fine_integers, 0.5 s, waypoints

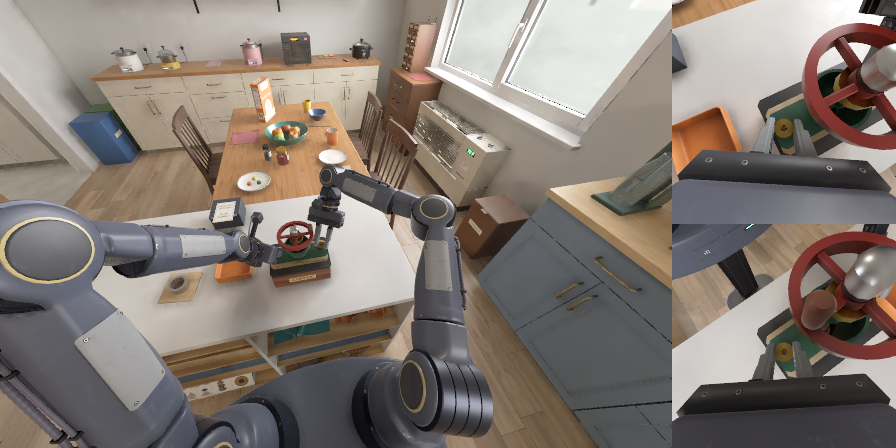R 510 -70 126, -47 29 -83, 53 84 -1, 24. L 511 87 125, 48 -29 -83, -53 -85 -1, 26. Base. Camera 51 -17 720, 66 -15 -73, -22 -98 0
51026,-6983,12581,-7165,-24620,-2095,2410,51109,8720,12494,27516,-8000,8434,2583,0,0,0

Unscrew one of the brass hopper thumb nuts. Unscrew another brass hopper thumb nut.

50879,-6940,12362,-10066,-23728,-3081,3959,51176,8698,12396,25876,-11032,7813,4083,7,5,-1
